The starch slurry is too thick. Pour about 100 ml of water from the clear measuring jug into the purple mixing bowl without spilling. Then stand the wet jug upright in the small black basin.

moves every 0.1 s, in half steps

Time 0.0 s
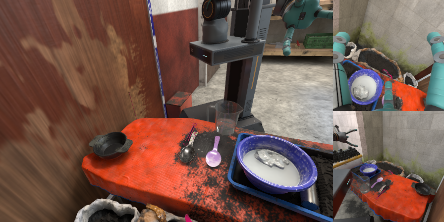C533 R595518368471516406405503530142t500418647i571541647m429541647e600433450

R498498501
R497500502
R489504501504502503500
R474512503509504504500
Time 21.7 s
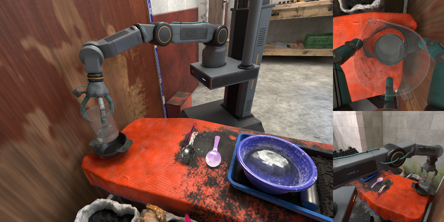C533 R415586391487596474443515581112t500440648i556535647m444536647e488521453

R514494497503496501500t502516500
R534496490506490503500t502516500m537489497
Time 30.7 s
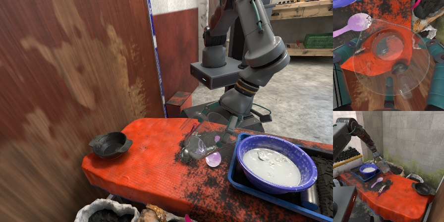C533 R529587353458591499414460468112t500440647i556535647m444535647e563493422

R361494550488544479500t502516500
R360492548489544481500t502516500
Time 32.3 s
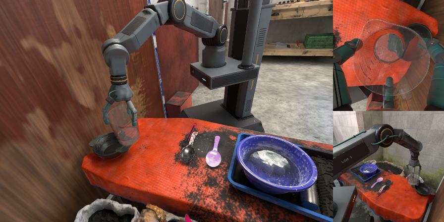C533 R441587383488598485422500562112t500440647i556535647m444535647e504500444

R364494551476542495500t502516500
R368494551478542494500t502516500
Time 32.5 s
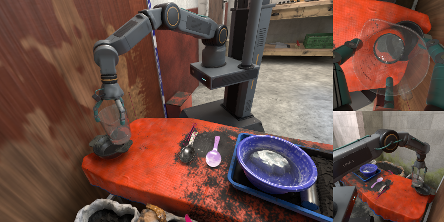C533 R430587386488597480430506571112t500440647i556535647m444535647e498504448

R383494545481538495500t502516500
R404494537484530495500t502516500
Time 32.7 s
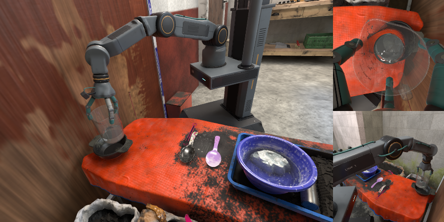C533 R423586389488597477436510576112t500440647i556535647m444535647e492512451

R436494524487520498500t502516500
R465494515t502516500
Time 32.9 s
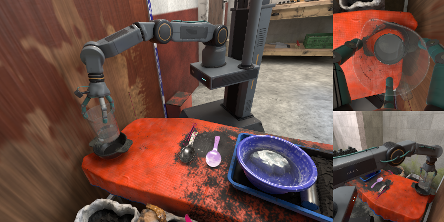C533 R415586392487596474442514580112t500440647i556535647m444535647e488518453

Rt502516500
Rt502516500
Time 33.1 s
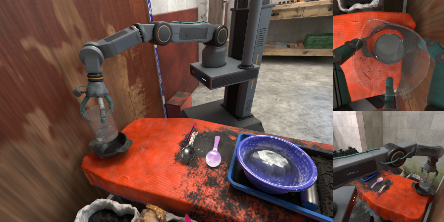C533 R414586392487595473443515581112t500440647i556535647m444535647e487520454

Rt502516500
Rt502516500
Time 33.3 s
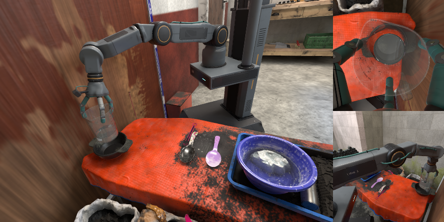C533 R414586392487595473443515581112t500440647i556535647m444535647e487520454

Rt502516500
Rt502516500
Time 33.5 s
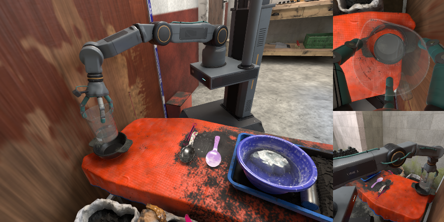C533 R414586392487595473443515581112t500440647i556535647m444535647e487520454

R504494503t502516500
Rt502516500
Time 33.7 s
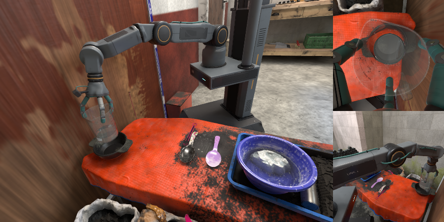C533 R414586392487595473443515581112t500440647i556535647m444535647e487520454

Rt502516500
R503494501499500498500t502516500
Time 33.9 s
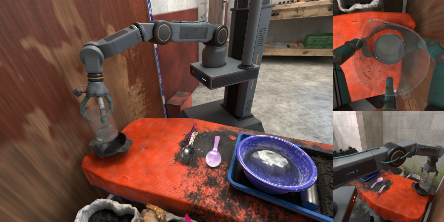C533 R415586392487595473443515581112t500440647i556535647m444535647e487519454

Rt502516500
Rt502516500
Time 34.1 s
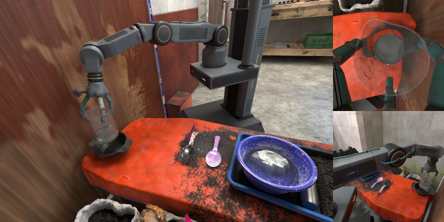C533 R415586392487595473443515581112t500440647i556535647m444535647e487520454

Rt502516500
R502498503t502516500
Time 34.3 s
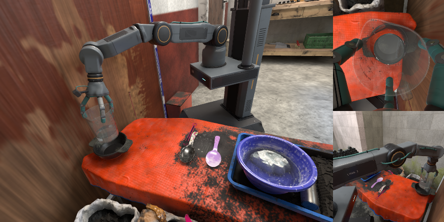C533 R415586392487595473443515581112t500440647i556535647m444535647e487520454

R502514503500502500500t502516500
R502534503t502516500
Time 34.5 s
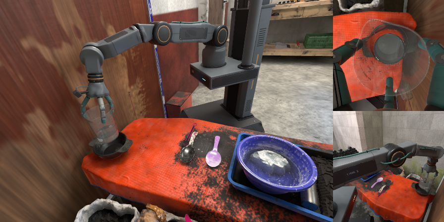C533 R415587392487595473443515581112t500440647i556535647m444535647e487520454

R501558502t502516500
R501572502t502516500
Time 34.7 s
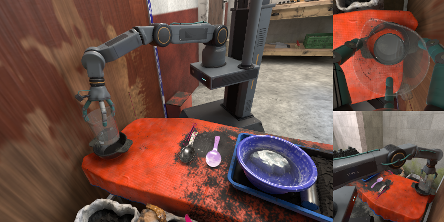C533 R415593392487596473444515581112t500440647i556535647m444535647e487522454

R500580500501500502500t502516500
R502578499t502516500
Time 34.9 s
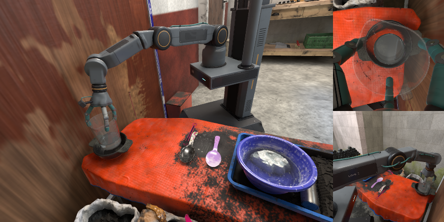C533 R415598392487596473444515581112t500440647i556535647m444535647e487525453

R502564499t502516500
R502550499t502516500
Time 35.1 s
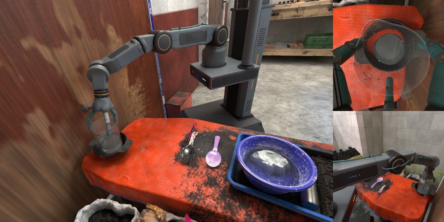C533 R415605392487596474444515581112t500440647i556535647m444535647e486529453

R500534500t502516500
R500524500t502516500
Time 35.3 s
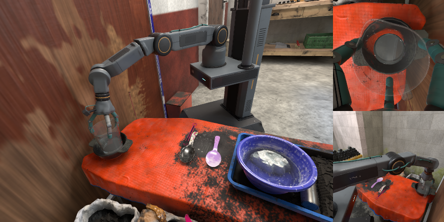C533 R415608392487596474444515581112t500440647i556535647m444535647e486531452

Rt502516500
R501504502t502516500
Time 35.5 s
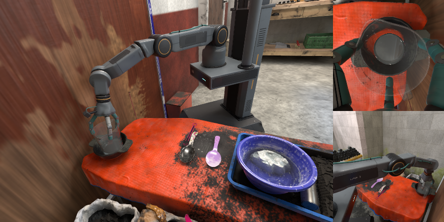C533 R415610392487596474444515581112t500440647i556535647m444535647e486533452

Rt502516500
Rt502516500
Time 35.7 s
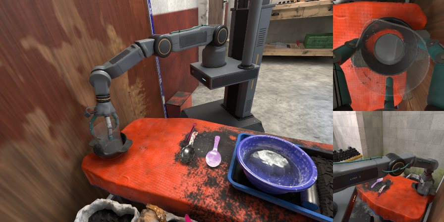C533 R415610392487596474444515581112t500440647i556535647m444535647e486533452

Rt502516500
Rt502514501i458479496m535487497
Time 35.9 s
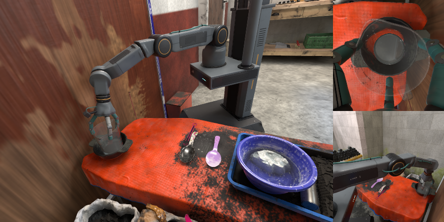C533 R415610392487596474444514581112t500440647i556535647m444535647e486533452

R501498502t501507501i479490502m517494501
Rt500499500i500500501m500501500
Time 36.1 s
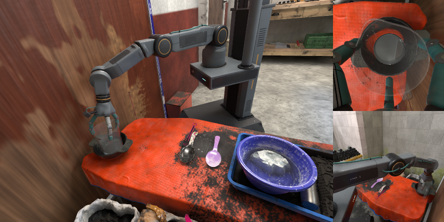C533 R415610392487596474444514581113t500439647i556535647m444535647e486533452

Rt500498500i502501500m498502500
Rt500496500i503502500m497502500
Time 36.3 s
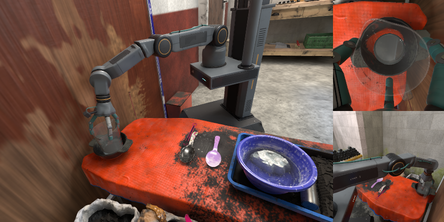C533 R415610392487596474444514581118t500437647i559536647m442536647e486533452

Rt500486500i509505500m489506500
Rt500479499i513506500m488505500
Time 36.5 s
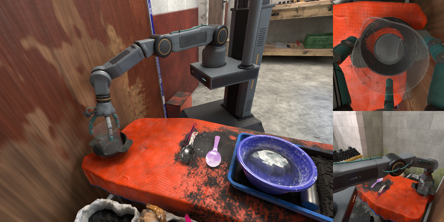C533 R415610392487596474444514581132t500429648i564539647m436540647e486533452

Rt500481498i512504499
Rt500492499i505501500
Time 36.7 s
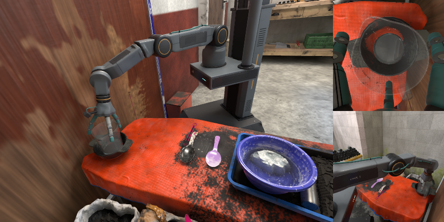C533 R415610392487596474444514581142t500417647i571542647m430542647e486533452

Rt500501500i500499500m499499500
Ri498499500
